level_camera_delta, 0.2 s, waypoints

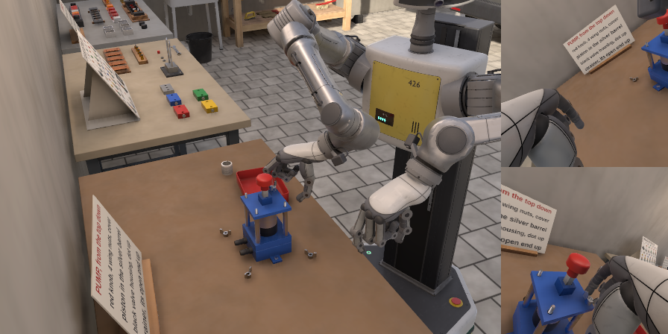R 48 643 978, -28 96 -2, -88 -24 41, 42, tips 12 11 130, 16 91 131, 7 47 80, -11 44 71. L 218 612 741, 0 100 0, 93 0 37, 42, tips 12 -11 130, 16 -91 132, 7 -47 80, -11 -43 71. Camera 785, -2 51 86, 100 5 0

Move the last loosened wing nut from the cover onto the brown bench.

R497500499500500500501t500500500i500500500m500500500r500500499 L500500500500500500499t500499500i500500500m500500500r500500500
